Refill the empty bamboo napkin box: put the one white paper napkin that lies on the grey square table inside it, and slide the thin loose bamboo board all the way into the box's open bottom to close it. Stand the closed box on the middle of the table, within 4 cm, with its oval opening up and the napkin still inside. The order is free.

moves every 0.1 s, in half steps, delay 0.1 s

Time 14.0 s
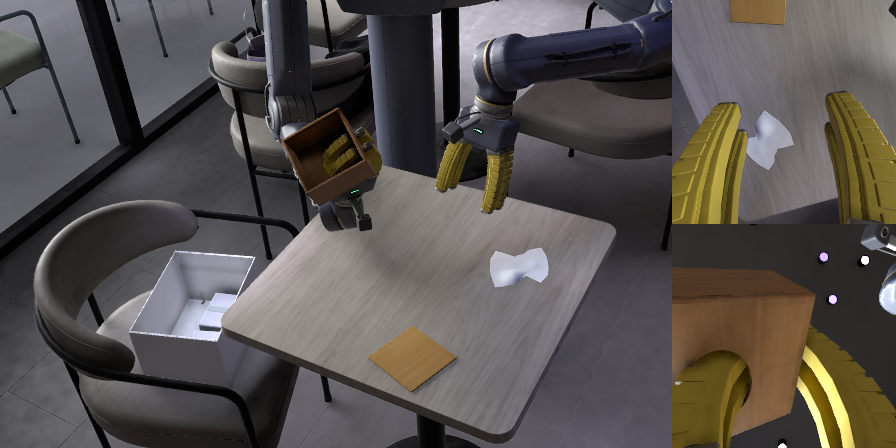C537 R490688556521411459591502542002e451736662 L539718545470593479429493570072e635667593

L558582530483524511500
L558582530484526512500
L556580526486526511500
L547578523486522508500
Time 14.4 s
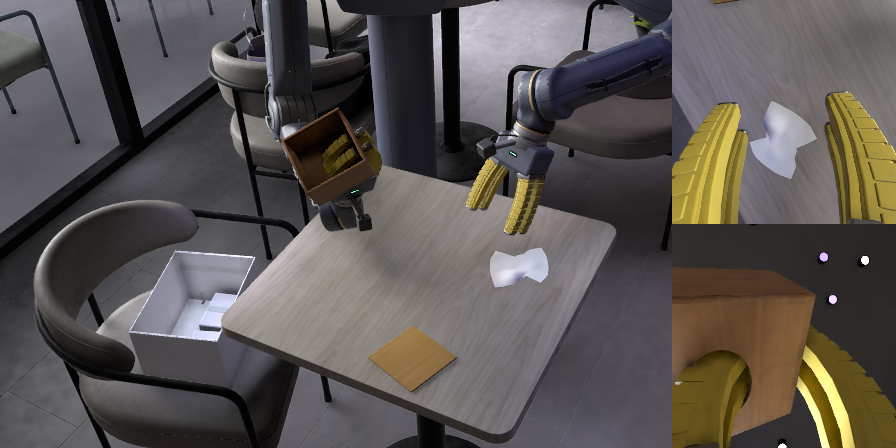C537 R490688556521411460591502542002e451736662 L552735551459588475444497583072e650673609

L538578519490516506500
L524572511493508504500
L509564504497504502500
L501546502
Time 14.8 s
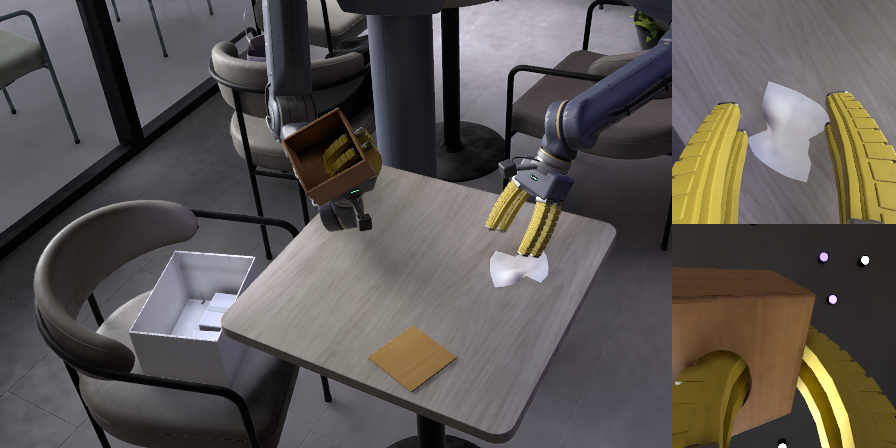C537 R490688556521411460591502542002e451736662 L557751553454585474451500587072e653677616

L501530502
L500514500
hold
hold
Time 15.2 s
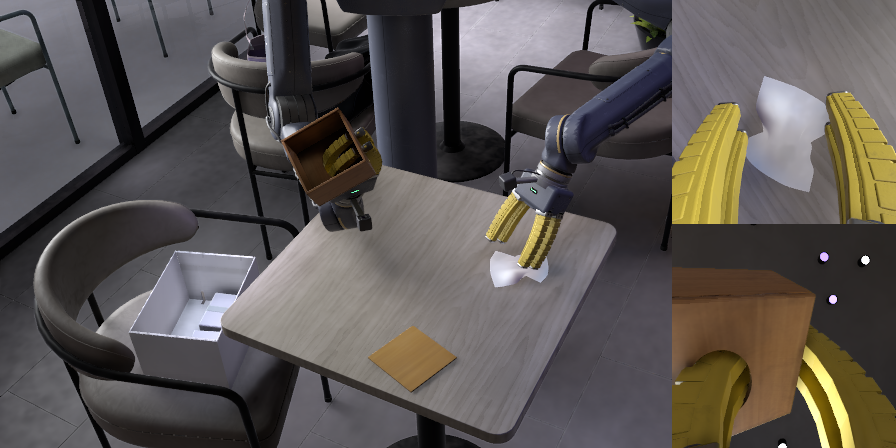C537 R490688556521411460591502542002e451736662 L557755553454585474451500587072e652679616

hold
L502502499502494499496
L502504499502488499500
L501506497502478499500
L502510496502470496500
